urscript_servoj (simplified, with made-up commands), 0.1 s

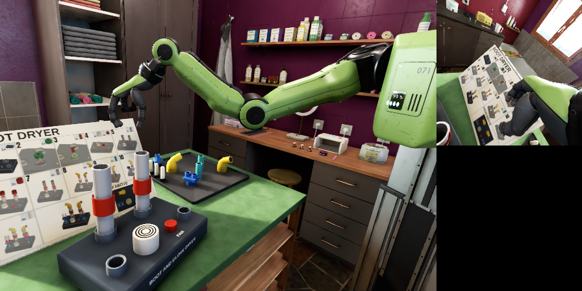R joints 60 14 66 -91 13, 715 -311 277, 0 2 -100, 92 -39 -1, 44, tips 15 17 124, 24 77 125, 6 76 125, -10 40 66. Torso joints 767. Base. Camera 672 380 431, -30 -91 -30, -96 29 7
servoj([1.0428, 0.2455, 1.1507, -1.5811, 0.2285])
rq_move(137)
set_thumb([0.015, 0.017, 0.124])
set_index([0.024, 0.077, 0.125])
set_middle([0.006, 0.076, 0.125])
set_ring([-0.010, 0.040, 0.066])
set_torso([0.767])
set_base([0.000, 0.000, 0.0000])

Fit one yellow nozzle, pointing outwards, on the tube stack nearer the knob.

servoj([1.0064, 0.3346, 1.1916, -1.6095, 0.3209])
set_middle([0.005, 0.076, 0.125])
set_ring([-0.010, 0.041, 0.065])
set_base([0.000, 0.000, 0.0001])
